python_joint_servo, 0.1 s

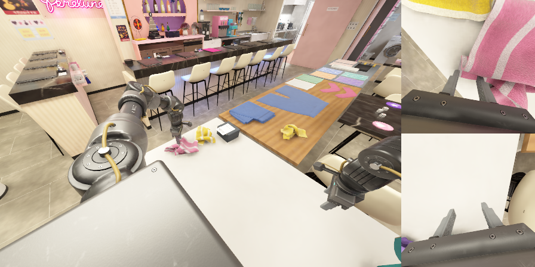R joints 98 5 -112 76 -71 4 -118, 607 -83 152, 14 -4 -99, 98 17 13, 60. L joints 83 69 -122 67 -54 12 45, 417 673 16, 0 0 -100, -73 -68 0, 40. Torso joints 755. Base. Head 50 42. Camera 103 63 678, 48 57 -67, 77 -64 0
right.servo_j([1.703, 0.085, -1.952, 1.318, -1.235, 0.075, -2.061])
right.gripper.move(0.060)
left.servo_j([1.457, 1.208, -2.121, 1.161, -0.939, 0.206, 0.784])
left.gripper.move(0.040)
torso.move(0.755)
base.move(0.000, 0.000, 0.000)
head.move(0.873, 0.734)

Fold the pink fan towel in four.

right.servo_j([1.703, 0.083, -1.953, 1.315, -1.235, 0.076, -2.062])
left.servo_j([1.456, 1.204, -2.131, 1.158, -0.929, 0.209, 0.789])
